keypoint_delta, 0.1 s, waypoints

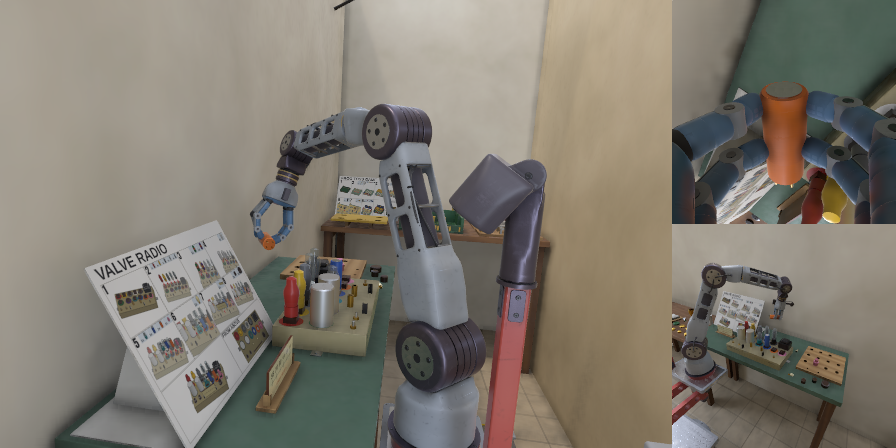R -175 242 1127, -29 93 -22, 88 35 32, 25, tips 18 -20 146, 18 21 146, -18 20 146, -18 -19 145. Base. Camera 426, 1 18 98, 100 -4 0

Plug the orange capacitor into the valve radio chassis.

R579503546491475458452478461t500529485i500460477m500461477r500538478 B500499500
